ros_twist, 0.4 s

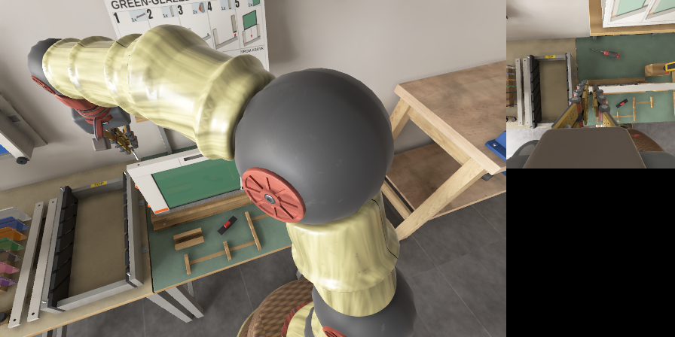R 578 327 403, 34 -2 -94, -1 -100 1, 8. Base. Head -19 52. Camera 48 172 870, 58 -20 -78, -32 -95 0

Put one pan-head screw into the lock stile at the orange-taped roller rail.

twist: {linear: {x: 0.002, y: 0.015, z: -0.036}, angular: {x: 0.01, y: 0.01, z: 0.01}}
gripper: {position: 0.000}
cmd_vel: {linear: {x: 0.000, y: 0.000}, angular: {z: 0.000}}
head: {pan: 0.00, tilt: 0.00}
